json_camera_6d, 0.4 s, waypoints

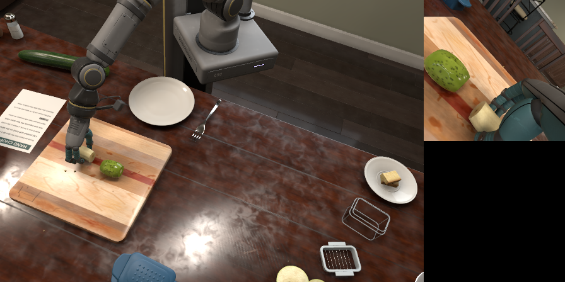R -330 34 849, -11 57 81, -36 74 -57, 28, tips 13 17 105, 17 57 105, 4 58 105. Camera 780, 11 -57 -81
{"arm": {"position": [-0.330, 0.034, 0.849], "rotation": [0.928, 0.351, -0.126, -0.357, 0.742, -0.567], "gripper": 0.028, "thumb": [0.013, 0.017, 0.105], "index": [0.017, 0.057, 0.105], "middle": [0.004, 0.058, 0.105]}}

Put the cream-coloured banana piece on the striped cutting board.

{"arm": {"position": [-0.330, 0.035, 0.850], "rotation": [0.928, 0.350, -0.125, -0.357, 0.742, -0.568], "gripper": 0.014, "thumb": [0.013, 0.019, 0.105], "index": [0.017, 0.056, 0.105], "middle": [0.004, 0.057, 0.105]}}
